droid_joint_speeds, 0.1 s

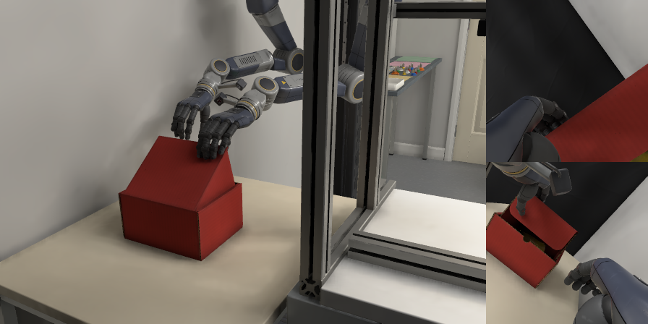R joints 17 -28 5 113 44 -37 -50, 391 -239 153, 37 4 -93, 92 10 37, 74, tips 15 2 124, 21 91 126, 4 92 125, -13 92 121, -27 92 108. L joints -66 22 40 71 -68 -31 60, 586 -46 182, 56 -3 -83, -83 1 -56, 53, tips 15 -15 124, 21 -84 125, 4 -83 125, -12 -82 122, -28 -81 109. Torso joints 742. Base. Camera 1452 559 549, -81 -49 -34, -51 86 -3

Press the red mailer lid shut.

[0.00, 0.00, 0.00, -0.01, 0.01, 0.01, -0.01, 0.23, 0.000, 0.000, 0.000, 0.000, 0.000, 0.000, 0.000, 0.000, 0.000, 0.000, 0.000, 0.000, 0.000, 0.000, 0.000, -0.13, -0.07, 0.10, -0.12, -0.66, 0.10, 0.67, 0.46, 0.000, 0.000, 0.000, 0.000, 0.000, 0.000, 0.000, 0.000, 0.000, 0.000, 0.000, 0.000, 0.000, 0.000, 0.000, 0.003, 0.000, 0.000, 0.00]
